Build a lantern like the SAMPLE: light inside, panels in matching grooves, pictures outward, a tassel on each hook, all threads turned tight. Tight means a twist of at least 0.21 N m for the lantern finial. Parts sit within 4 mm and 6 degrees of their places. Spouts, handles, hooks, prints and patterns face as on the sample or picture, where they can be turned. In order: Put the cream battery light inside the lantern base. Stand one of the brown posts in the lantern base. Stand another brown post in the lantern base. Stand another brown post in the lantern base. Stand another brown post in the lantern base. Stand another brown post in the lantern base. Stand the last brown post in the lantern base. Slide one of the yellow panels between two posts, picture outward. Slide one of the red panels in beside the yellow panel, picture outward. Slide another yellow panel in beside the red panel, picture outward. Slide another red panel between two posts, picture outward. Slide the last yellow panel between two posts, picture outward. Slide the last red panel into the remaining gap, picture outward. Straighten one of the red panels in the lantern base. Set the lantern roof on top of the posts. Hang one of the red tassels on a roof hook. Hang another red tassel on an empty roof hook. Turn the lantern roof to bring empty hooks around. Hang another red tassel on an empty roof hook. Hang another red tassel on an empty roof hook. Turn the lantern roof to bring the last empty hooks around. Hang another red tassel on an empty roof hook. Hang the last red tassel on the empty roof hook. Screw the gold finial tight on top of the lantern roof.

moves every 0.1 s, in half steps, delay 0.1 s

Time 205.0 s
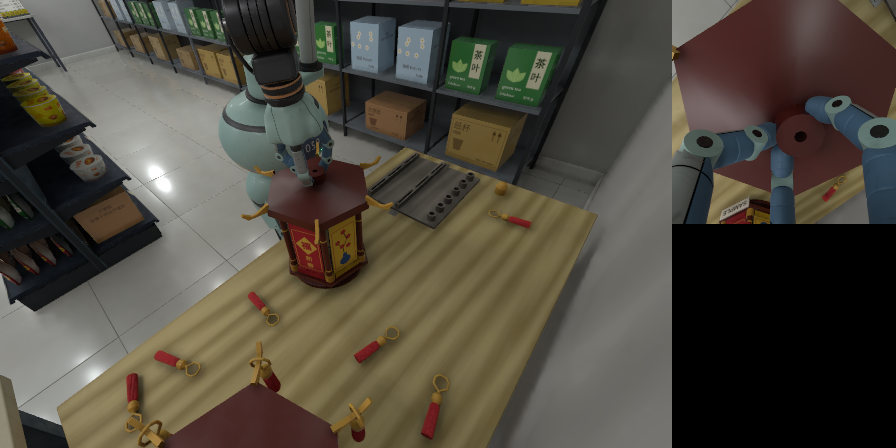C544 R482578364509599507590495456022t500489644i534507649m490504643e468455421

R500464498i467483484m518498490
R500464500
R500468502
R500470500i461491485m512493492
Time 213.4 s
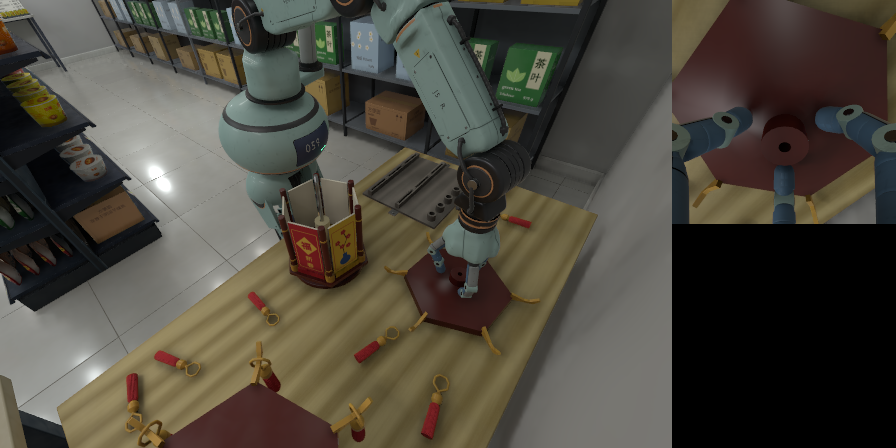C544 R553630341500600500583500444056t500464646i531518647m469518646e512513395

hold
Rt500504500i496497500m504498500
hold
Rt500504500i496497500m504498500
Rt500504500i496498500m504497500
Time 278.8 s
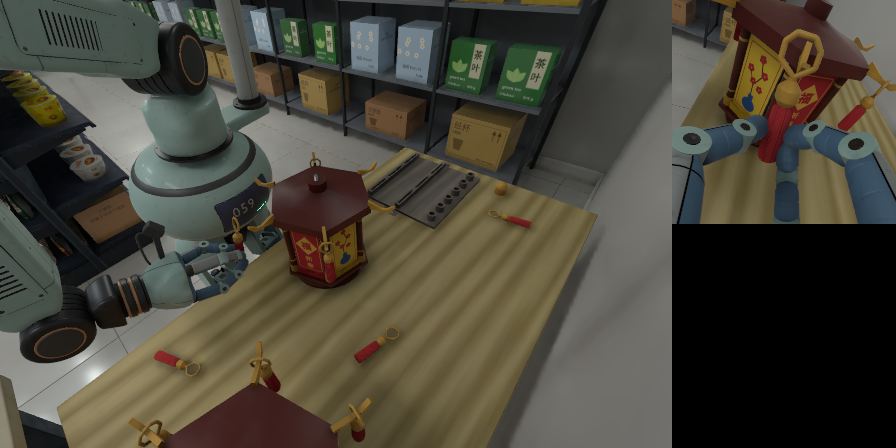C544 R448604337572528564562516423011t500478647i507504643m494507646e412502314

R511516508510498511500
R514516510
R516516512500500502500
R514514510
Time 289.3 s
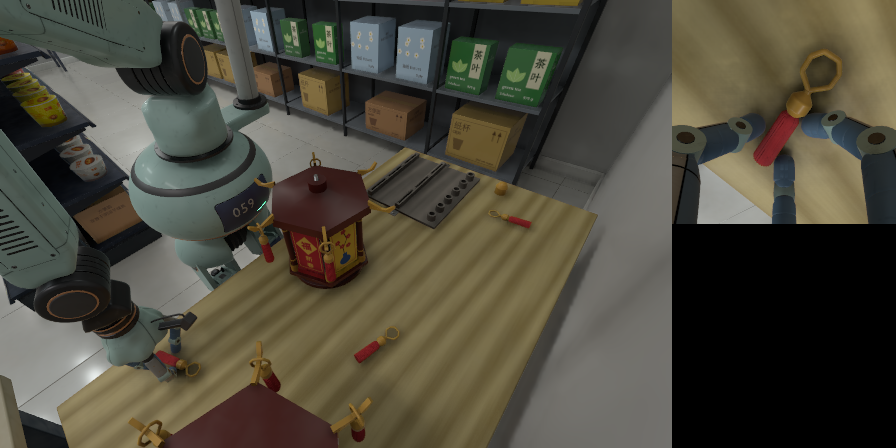C544 R410639307500600500467500406034t500475646i521512646m478513646e416491319

hold
Rt500504500i496498500m504498500
hold
Rt500504500m504498500
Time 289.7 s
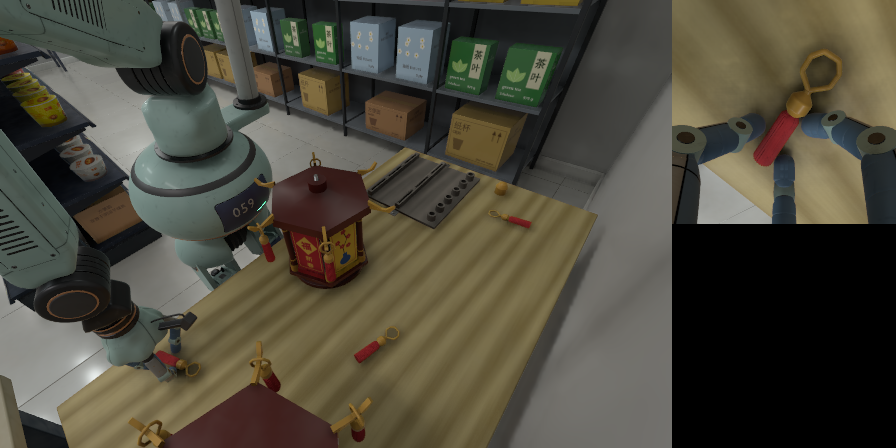C544 R410639307500600500467500406031t500477646i520511646m480512646e416491319

Rt500504500i496498500m504497500
Rt500504500i496498500m504497500
Rt500504500i496498500m504497500
Rt500499500i500499500m504497500
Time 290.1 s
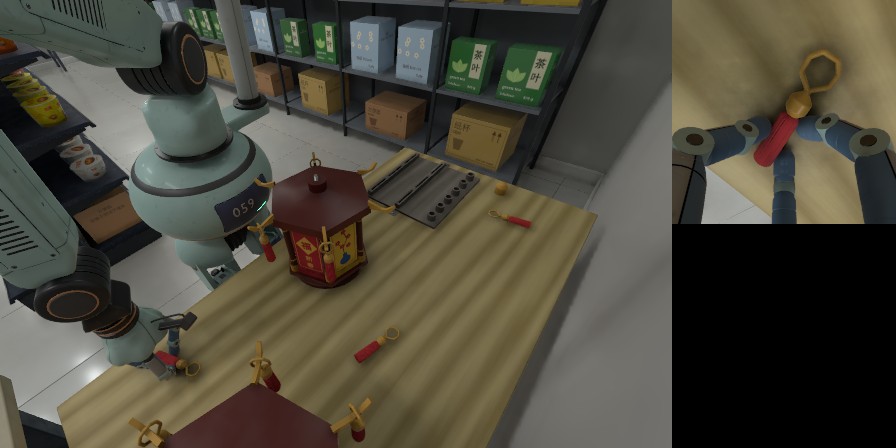C544 R410639307500600500467500406023t500480647i516510647m483510647e416491319

Rm505497500
Ri500500499m506496499
Rm506496499
Rm506496499
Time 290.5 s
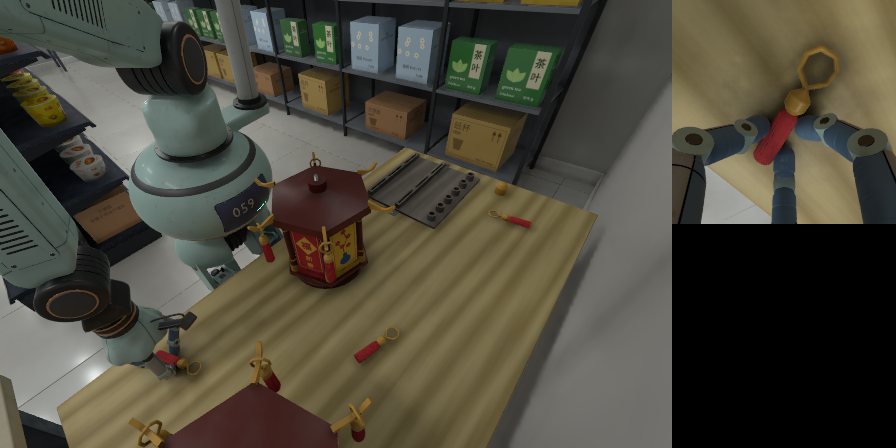C544 R409639307500600500467500406022t500478647i516509646m486508648e416490319

Rm506496499
Rm507496499
Rm507495498
Rm507495498
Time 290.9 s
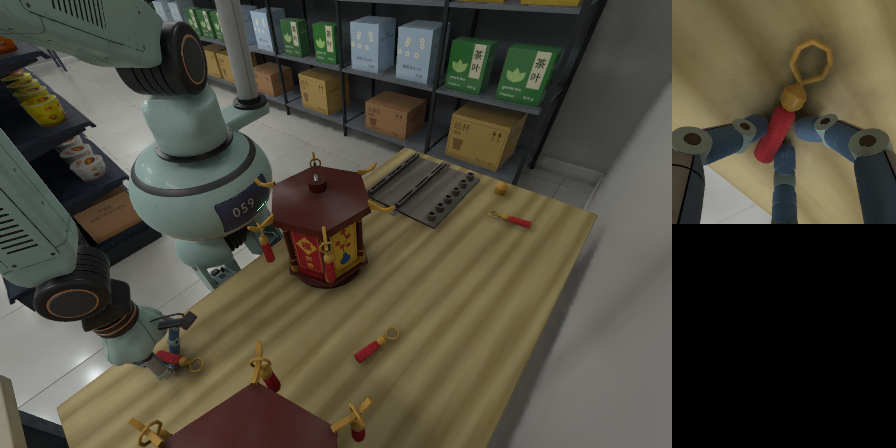C544 R409639307499600500467500406021t500477647i516509646m489508648e416490319

Rm504496498
Rt500507497i495497498m509494495
Rt500511495i490494495m514491491
R502500498t500514494i487493493m517489489
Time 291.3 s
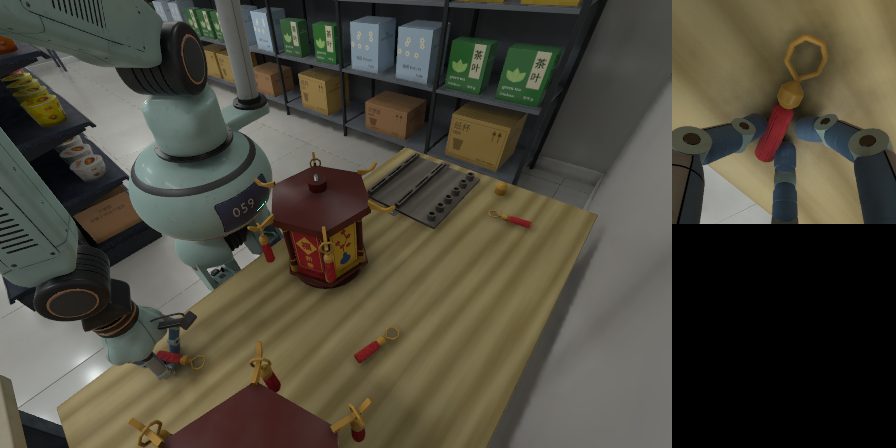C544 R409639307499600500467500406018t500477647i514508645m491507648e416490319

R502486498i491495495m515489490
R504470497500498498500m512488491
R512462498502494498500i496497498
R526462500503488495500
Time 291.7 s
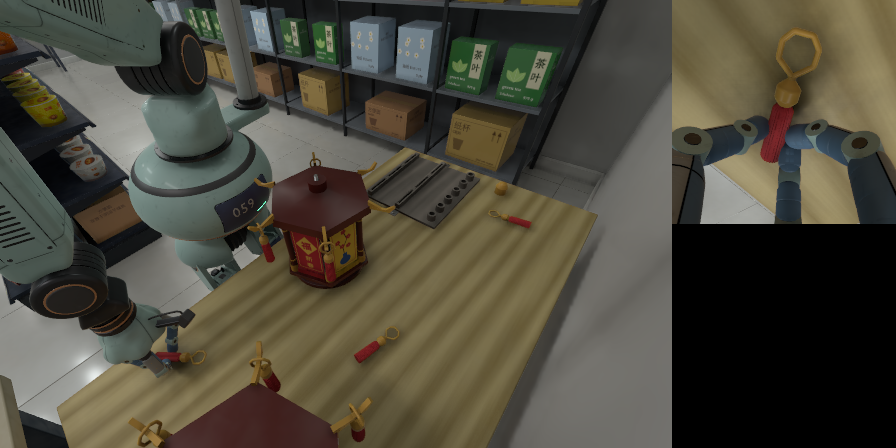C544 R410635306500600500468500405011t500479646i508505642m495509646e417486322

R557464500507476491500
R585464502512462486500
R600460507514452484500
R603456513516448484500m510487491
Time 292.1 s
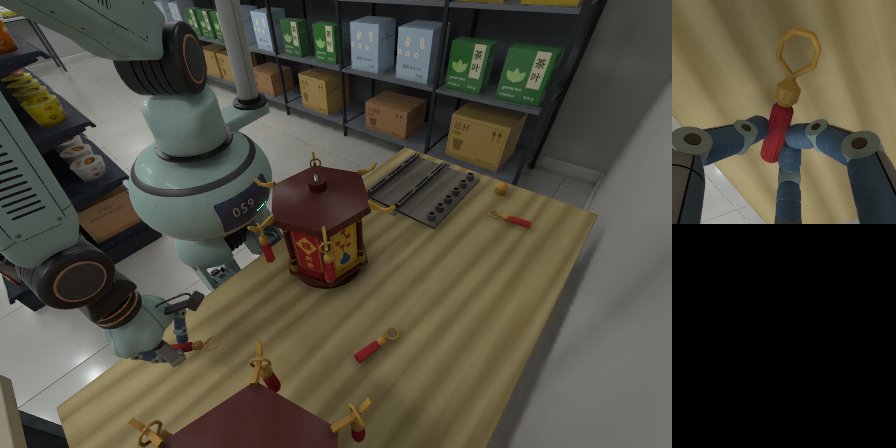C544 R425626307507599507491508401011t500479646i509505643m495509646e426480326

R600450522518446483500
R597444530520446485500
R592442537520444487500
R588438546520442487500
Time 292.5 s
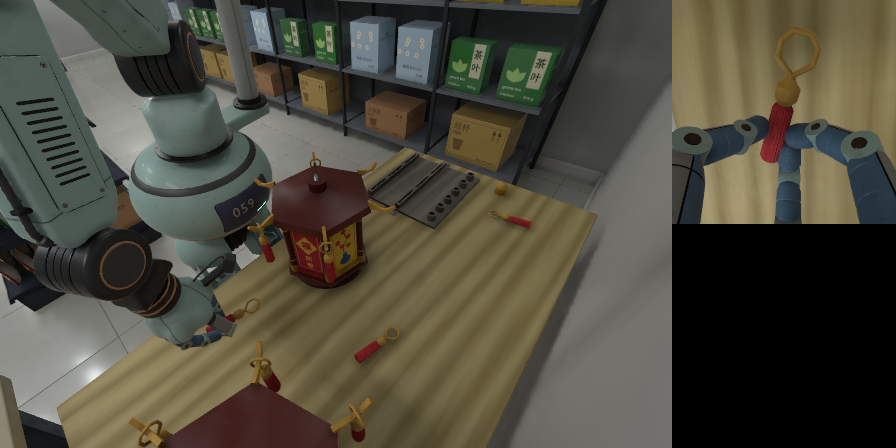C544 R446615313510596524532520407011t500479646i509505643m495508646e438474333

R580430551521440489500
R575426556523438491500
R569426555523436495500m509486492
R566428553521432495500
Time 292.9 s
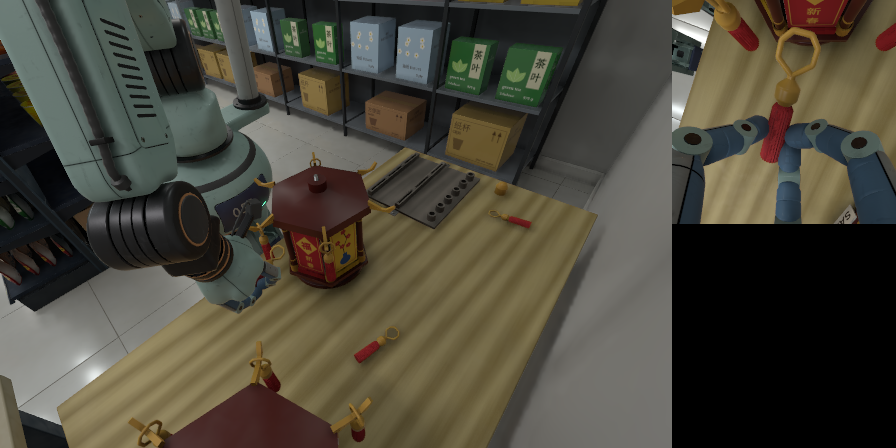C544 R463599325501591542571529435011t500479646i509505643m495508646e448468343

R566432549519430495500
R567438543518428497500
R572448536514426496500
R577458531511426494500
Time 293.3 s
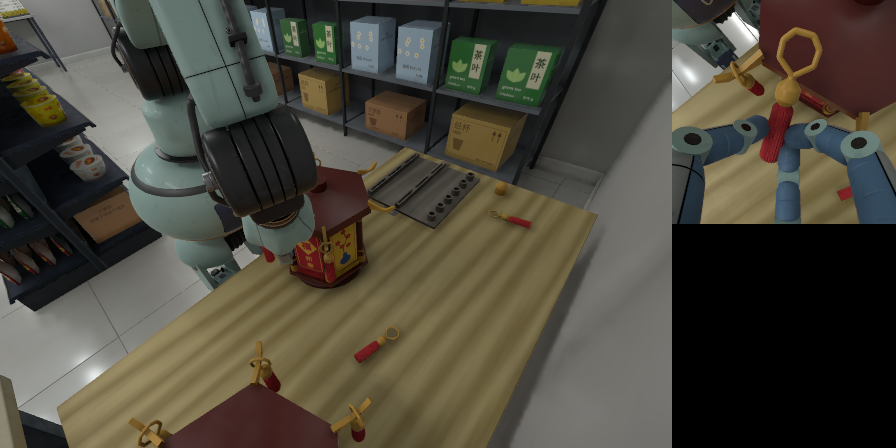C544 R477585335477585547593533485011t500479646i508505643m495508646e459466353

R583470528509428495500
R591478527507426493500
R594484533507428493500
R591490541510428497500
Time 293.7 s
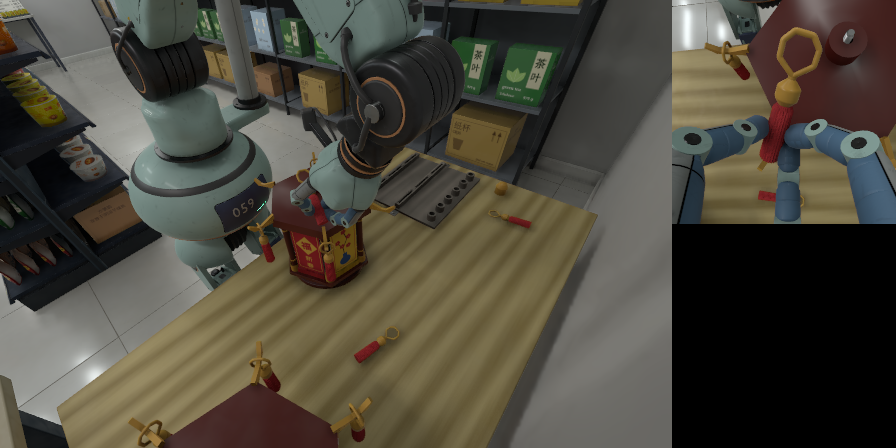C544 R495578341457584533587529539011t500479646i508505643m495508646e472469362

R585498552510428502500
R578504563513428506500
R567514571514432512500
R556526579515432518500
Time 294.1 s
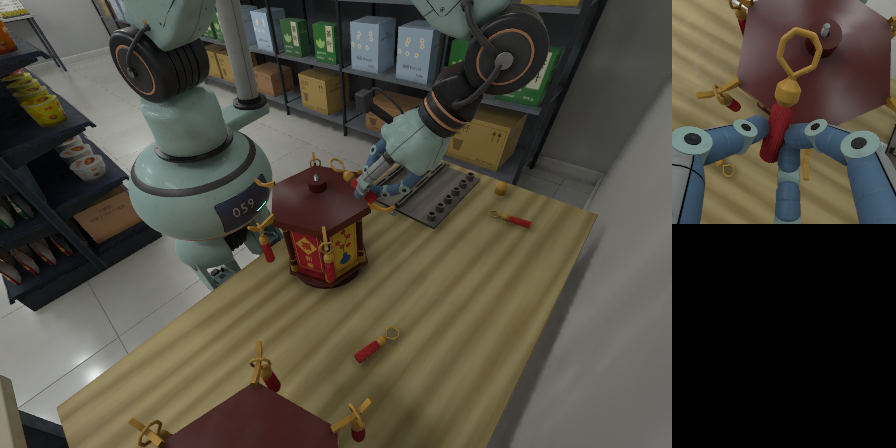C544 R513578352442580513552525581011t500479646i508505643m495508646e487477373

R543536587514434526500
R531542588513436530500
R522548594513436534500i496498498m508486493
R516548597512438539500
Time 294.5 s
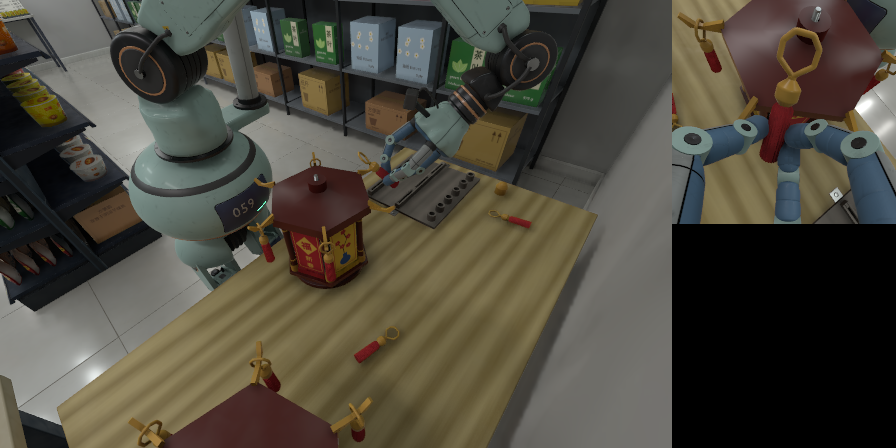C544 R521585370426566486501521598011t500479646i508505643m495508646e501493390

R511548600508440539500
R507546600506440540500
R501538589505450536500m510486491
R496532571502462530500
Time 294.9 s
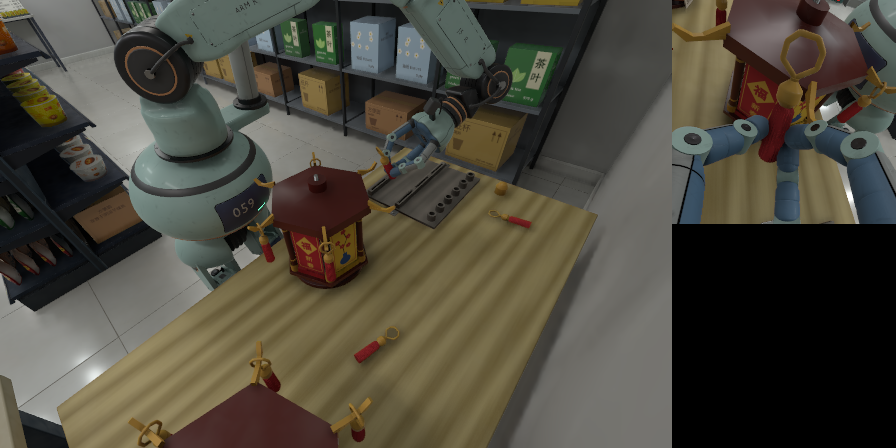C544 R524595391423544454453508588011t500479646i508505642m494508647e509511412

R489528538501476518500
R485524510501488508500
R490514499
R498504498500500500500
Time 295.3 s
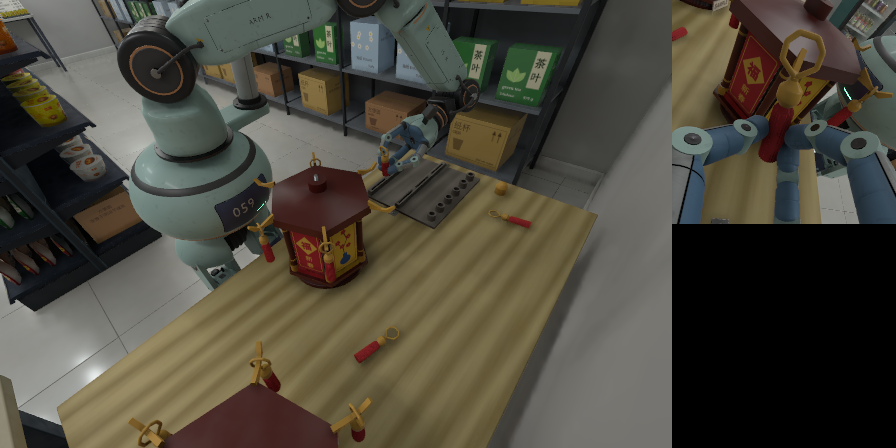C544 R521600398426535443439501579011t500479646i508505642m494507646e509516419

hold
R500500500
R500502500500502498500
R502510498495512493500
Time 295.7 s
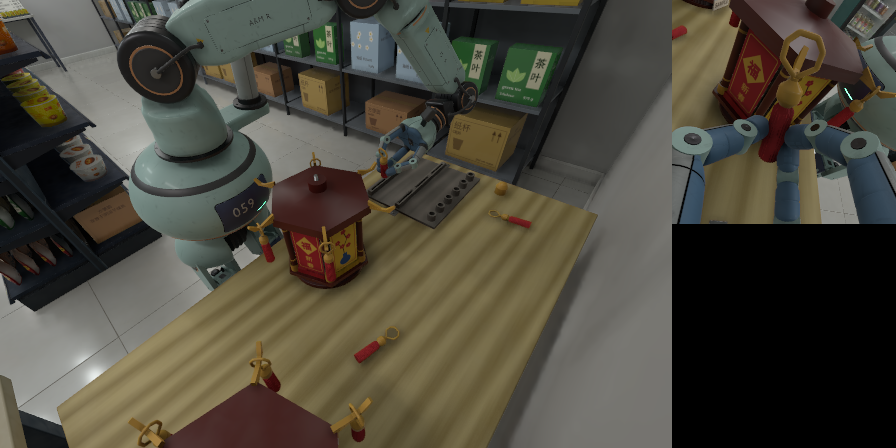C544 R521600398426535443439501580011t500479646i508505642m494507646e509516418

R503518493488522488500
R503522492486526486500t500513495i498497499m509486492
R501522492488526486500
R495522491492518489500
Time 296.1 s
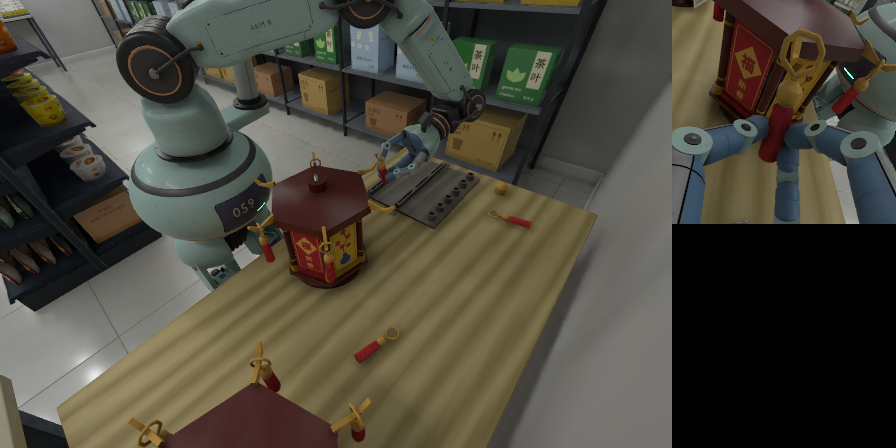C544 R522605397420538453455515588011t500479647i508505643m494507646e510520414

R486522488
R482520487500502498500
R484518488
R488514490
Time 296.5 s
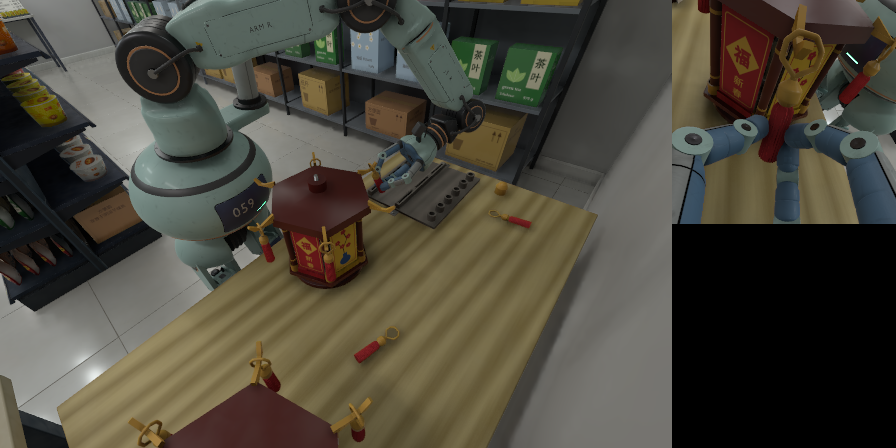C544 R518609394420540456459517590011t500479647i508505643m494507646e511520412

R491512493
R493508497
hold
hold
